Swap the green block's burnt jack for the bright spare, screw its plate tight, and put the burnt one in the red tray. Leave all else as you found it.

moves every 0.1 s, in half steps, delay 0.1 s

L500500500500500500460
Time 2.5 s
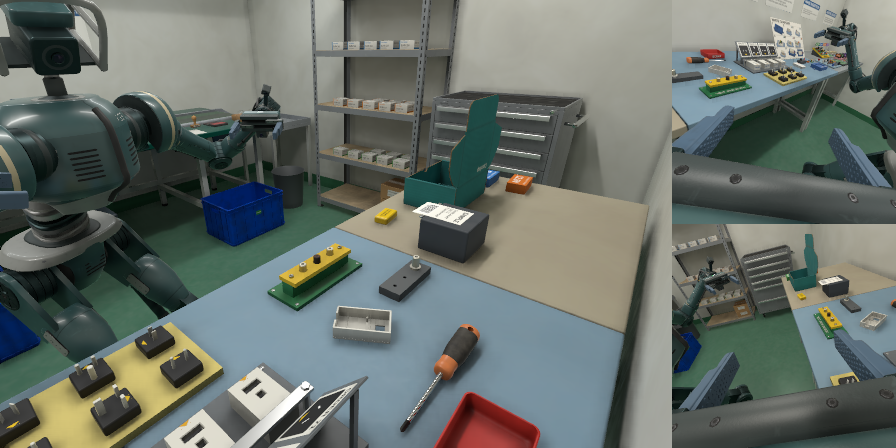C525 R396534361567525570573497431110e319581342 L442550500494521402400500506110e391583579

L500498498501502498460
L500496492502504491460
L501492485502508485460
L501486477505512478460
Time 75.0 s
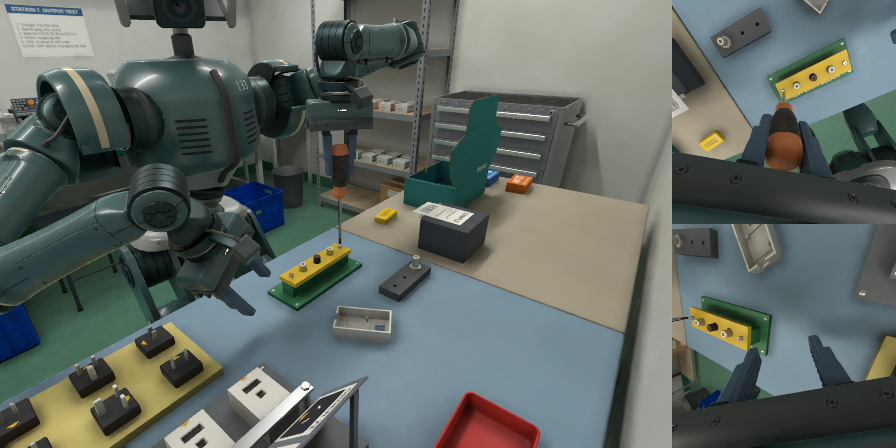C525 R470579365536587535475545415056e381561333 L501549412501600500400501492029e538495478

L500500500498604500500
L500500500498604500500
L500500500500602500500
L500500500500602500500e505516495
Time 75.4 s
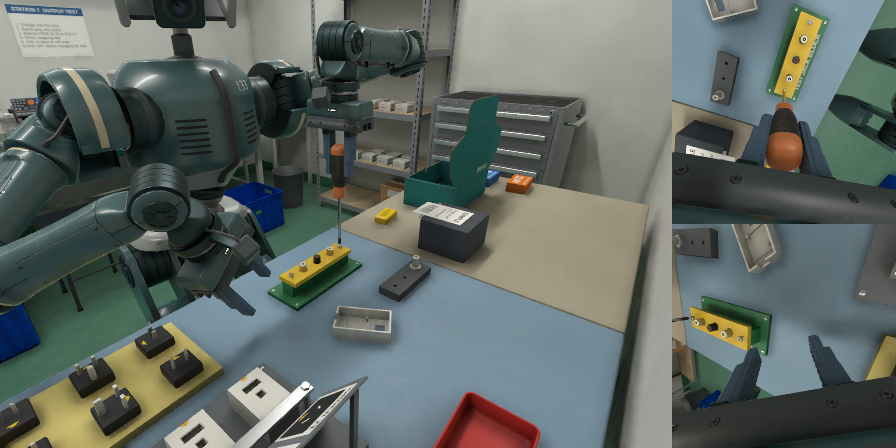C525 R470579365536587535475545414056e381561333 L501549412500600500423500564029e540499477

L500500500500604498500
L500500502498604500500
L500502502500602500500
L500500500500602500500e503514495
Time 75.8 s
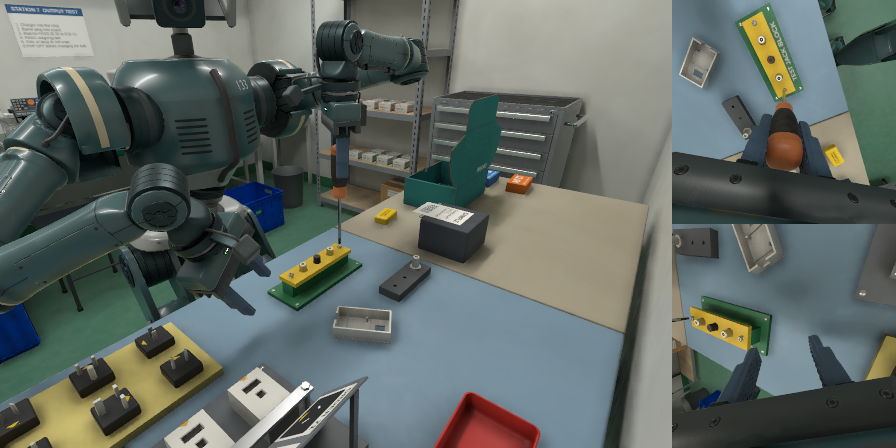C525 R470579365536587535475545414056e381561334 L501549412500600500489500599029e541504476

L500500500500602500500
L500500500500602500500
L500500500500604500500
L500502500500598500500e501510496
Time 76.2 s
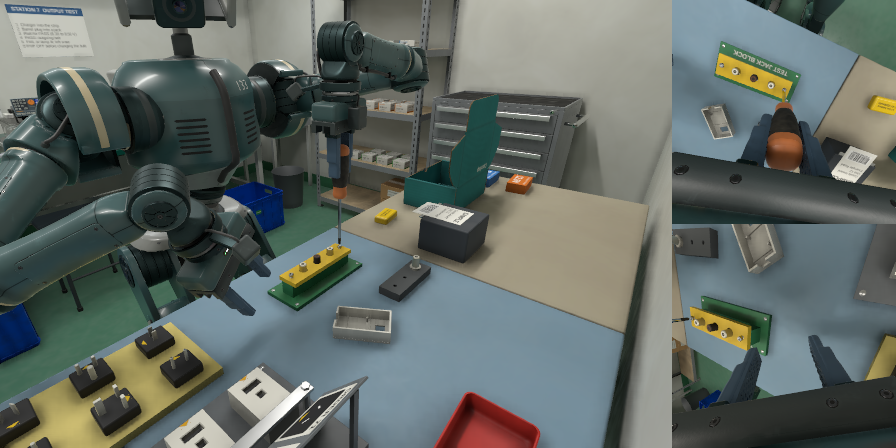C525 R470579365535587535475545415056e381561334 L501549412500600500561500579029e542508475

L500502500498574500500
L500504500498546500500
L500510502500522500500
L500512500
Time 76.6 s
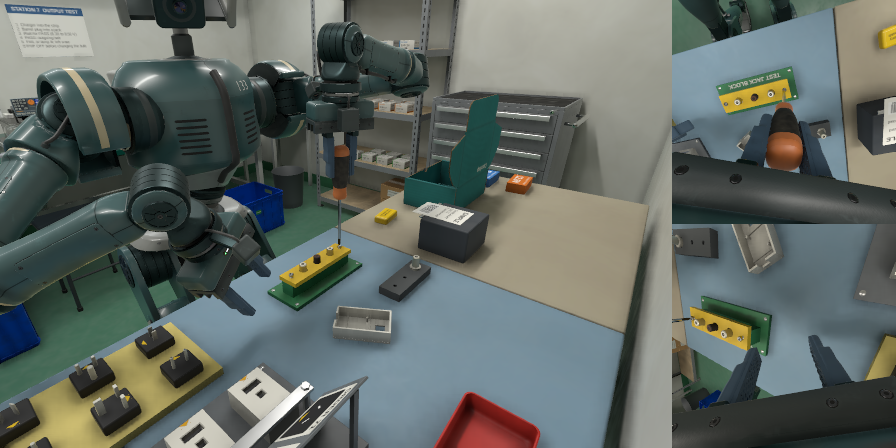C525 R470579365536587535475545414056e381561333 L501550412500600500594501535029e542510474

L500508500
hold
hold
L500506500500454500500
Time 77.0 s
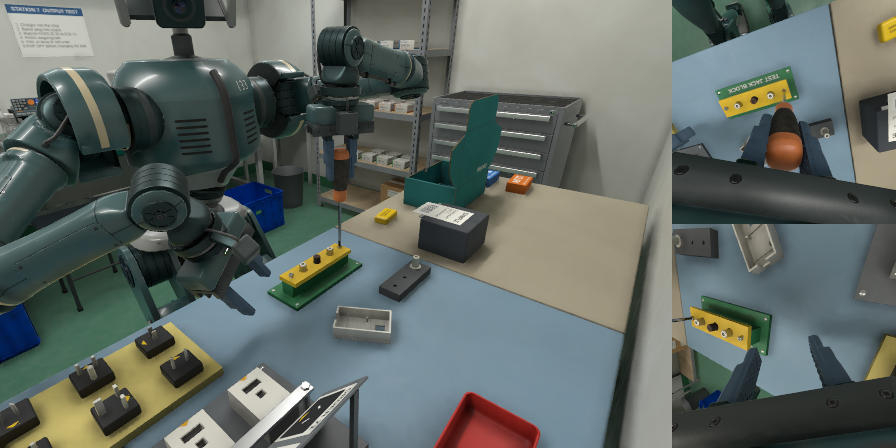C525 R470579365536587535475545414056e381561333 L501551412500600500595500532029e542511474

L500504500500408500500
L500504500500390500500
L500504498500390500500e497482505
L500504498500390500500
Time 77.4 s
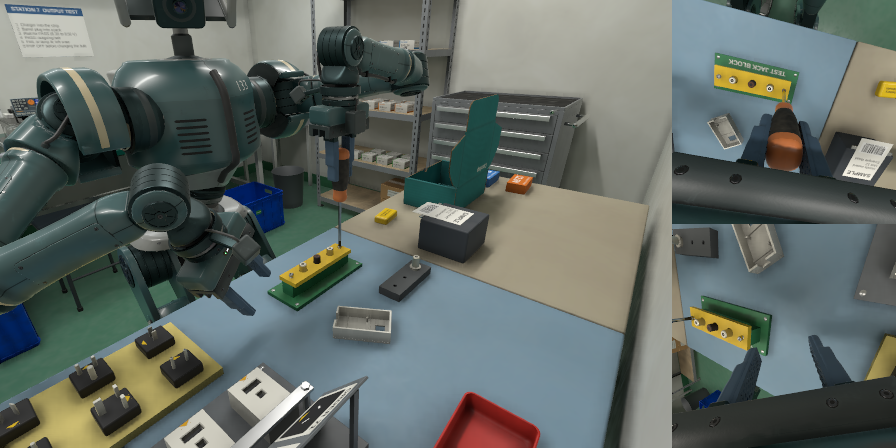C525 R470579365536587535475545414056e381561333 L501551413500600500566500575029e542509475

L500504498500390500500
L500504498500388500500
L500504498500388500500e495478505
L500504498500390500500
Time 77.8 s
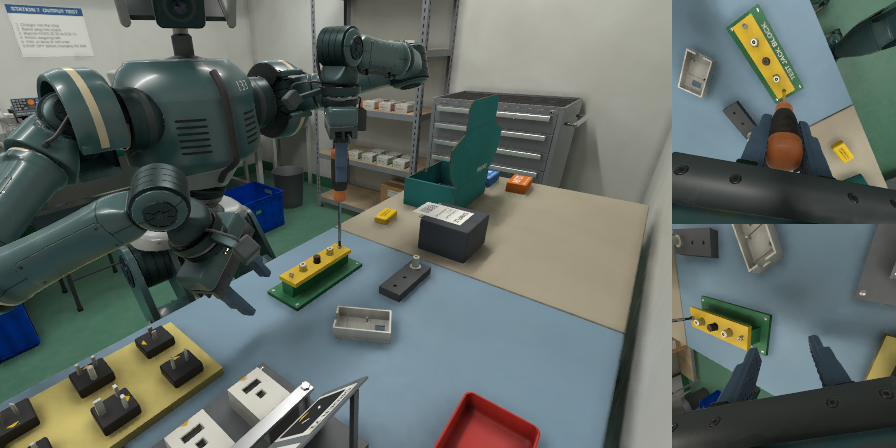C525 R470579365536587535475545414056e381561333 L501551412500600501481499598029e541505475

L500504498498390500500
L500504498498388500500
L500504498498388500500
L501504498500388500500e493476506
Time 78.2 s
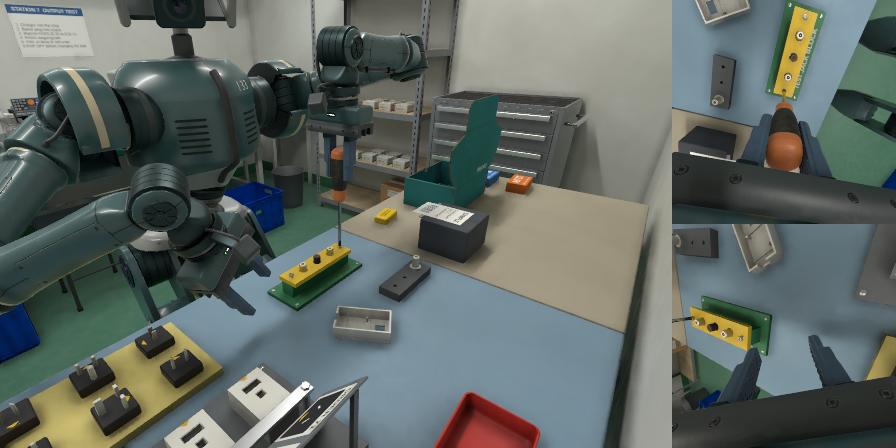C525 R470579365536587535475545414056e381561333 L501551413500600501415500553029e540501476

L501504496500390500500
L500504498498388499500
L500504498498390499500
L501504498498388499500
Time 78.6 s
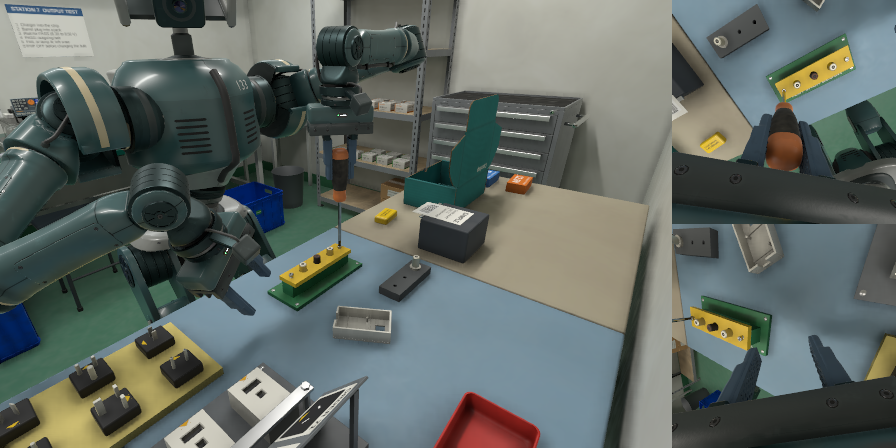C525 R470579365536587535475545414056e381561334 L501551413500600501401500485029e539496477

L501504498500388500500e489474507
L501504498500390498500
L501504498500390498500
L501504498498388499500
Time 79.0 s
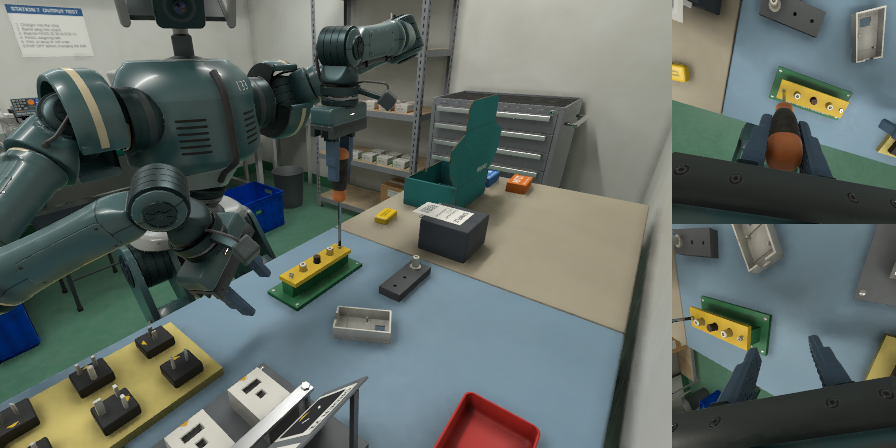C525 R469579365536587535475545414056e381561333 L501551413500600501452501413029e537491478

L501504498498390499500
L501504498500390498500
L501502498500398500500e484472504
L501494498498450500500
